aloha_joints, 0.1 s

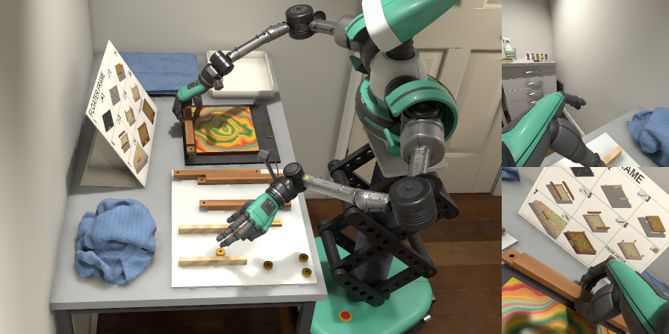R joints 79 56 -85 91 55 -49 49, 613 -253 66, 1 8 -100, 100 -1 1, 19, tips 16 29 124, 24 63 125, 7 64 125, -10 43 56, -22 41 51. L joints 88 74 -104 123 4 -82 153, 550 354 152, 74 -1 -67, -28 -91 -30, 96, tips 15 12 123, 24 -106 124, 6 -106 126, -10 -40 67, -21 -39 59. Torso joints 236. Base. Camera 721 1500 1300, -14 -76 -63, -99 13 7
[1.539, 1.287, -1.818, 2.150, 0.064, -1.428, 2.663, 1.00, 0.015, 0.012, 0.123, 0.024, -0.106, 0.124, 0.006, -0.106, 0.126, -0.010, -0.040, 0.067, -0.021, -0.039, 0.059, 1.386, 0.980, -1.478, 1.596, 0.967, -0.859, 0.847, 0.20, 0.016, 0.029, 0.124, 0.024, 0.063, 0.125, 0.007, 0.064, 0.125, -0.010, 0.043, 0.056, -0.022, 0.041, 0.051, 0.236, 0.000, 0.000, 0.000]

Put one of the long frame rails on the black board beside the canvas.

[1.538, 1.288, -1.818, 2.151, 0.064, -1.428, 2.664, 1.00, 0.015, 0.012, 0.123, 0.024, -0.106, 0.124, 0.006, -0.107, 0.126, -0.010, -0.040, 0.067, -0.021, -0.039, 0.060, 1.381, 0.978, -1.479, 1.592, 0.963, -0.854, 0.849, 0.05, 0.017, 0.044, 0.119, 0.023, 0.055, 0.123, 0.006, 0.056, 0.122, -0.010, 0.043, 0.056, -0.021, 0.041, 0.051, 0.236, 0.000, 0.000, 0.000]
